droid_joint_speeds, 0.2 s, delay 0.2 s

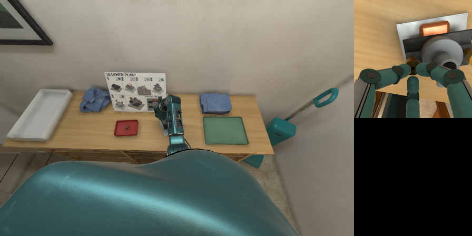R joints -30 22 78 36 -83 115, 441 280 120, 0 0 -100, 11 -99 0, 11, tips 0 -13 152, 12 7 153, -12 7 153. Torso joints 826. Base. Camera 90 26 885, 46 21 -87, 41 -91 0

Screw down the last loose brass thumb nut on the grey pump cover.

[-0.05, 0.38, -0.75, -0.19, -0.62, -1.40, 0.93, 0.000, 0.000, 0.000, 0.000, 0.000, 0.000, 0.000, 0.000, 0.000, 0.000, 0.000, 0.000, 0.00]
